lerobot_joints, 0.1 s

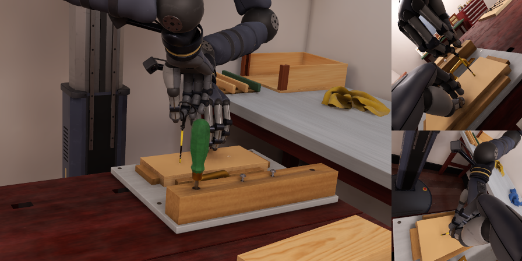R joints 59 23 -78 72 101 -84 -96, 459 -61 114, -2 0 -100, -76 65 1, 0, tips 14 39 124, 20 48 125, 4 55 126, -13 60 123, -28 50 109. L joints 8 25 -61 103 -32 -46 64, 431 9 37, 36 -13 -92, -87 32 -38, 1, tips 15 -39 124, 21 -56 125, 4 -56 125, -13 -56 121, -28 -58 109. Torso joints 916. Base. Camera 1334 -536 391, -82 49 -29, 49 87 7
{"right_j1.pos": 58.9, "right_j2.pos": 22.6, "right_j3.pos": -78.2, "right_j4.pos": 72.3, "right_j5.pos": 101.0, "right_j6.pos": -83.8, "right_j7.pos": -95.6, "right_grip.pos": 0, "right_thumb_x.pos": 13.6, "right_thumb_y.pos": 39.2, "right_thumb_z.pos": 124.4, "right_index_x.pos": 20.5, "right_index_y.pos": 47.7, "right_index_z.pos": 124.7, "right_middle_x.pos": 4.2, "right_middle_y.pos": 54.9, "right_middle_z.pos": 125.7, "right_ring_x.pos": -12.6, "right_ring_y.pos": 59.6, "right_ring_z.pos": 122.7, "right_little_x.pos": -28.4, "right_little_y.pos": 50.2, "right_little_z.pos": 109.3, "left_j1.pos": 7.9, "left_j2.pos": 24.8, "left_j3.pos": -61.3, "left_j4.pos": 103.4, "left_j5.pos": -32.4, "left_j6.pos": -46.5, "left_j7.pos": 64.4, "left_grip.pos": 2, "left_thumb_x.pos": 15.0, "left_thumb_y.pos": -39.2, "left_thumb_z.pos": 123.9, "left_index_x.pos": 21.4, "left_index_y.pos": -55.8, "left_index_z.pos": 125.0, "left_middle_x.pos": 3.9, "left_middle_y.pos": -55.5, "left_middle_z.pos": 125.4, "left_ring_x.pos": -12.8, "left_ring_y.pos": -56.0, "left_ring_z.pos": 121.4, "left_little_x.pos": -27.6, "left_little_y.pos": -58.3, "left_little_z.pos": 109.0, "t1.pos": 916.1, "forward.pos": 0.0, "left.pos": 0.0, "turn_left.pos": 0.0}

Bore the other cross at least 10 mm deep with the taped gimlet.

{"right_j1.pos": 54.6, "right_j2.pos": 30.8, "right_j3.pos": -75.8, "right_j4.pos": 84.9, "right_j5.pos": 96.0, "right_j6.pos": -66.7, "right_j7.pos": -69.2, "right_grip.pos": 0, "right_thumb_x.pos": 21.5, "right_thumb_y.pos": 80.3, "right_thumb_z.pos": 98.9, "right_index_x.pos": 18.7, "right_index_y.pos": 25.3, "right_index_z.pos": 112.2, "right_middle_x.pos": 4.9, "right_middle_y.pos": 42.1, "right_middle_z.pos": 118.8, "right_ring_x.pos": -11.8, "right_ring_y.pos": 51.6, "right_ring_z.pos": 119.1, "right_little_x.pos": -28.0, "right_little_y.pos": 48.5, "right_little_z.pos": 109.1, "left_j1.pos": 7.8, "left_j2.pos": 24.7, "left_j3.pos": -61.4, "left_j4.pos": 102.3, "left_j5.pos": -32.6, "left_j6.pos": -46.0, "left_j7.pos": 64.7, "left_grip.pos": 16, "left_thumb_x.pos": 15.0, "left_thumb_y.pos": -24.8, "left_thumb_z.pos": 127.4, "left_index_x.pos": 21.0, "left_index_y.pos": -55.7, "left_index_z.pos": 125.0, "left_middle_x.pos": 4.0, "left_middle_y.pos": -55.7, "left_middle_z.pos": 124.7, "left_ring_x.pos": -12.8, "left_ring_y.pos": -56.0, "left_ring_z.pos": 121.4, "left_little_x.pos": -27.6, "left_little_y.pos": -58.2, "left_little_z.pos": 109.1, "t1.pos": 916.0, "forward.pos": 0.0, "left.pos": 0.0, "turn_left.pos": 0.0}
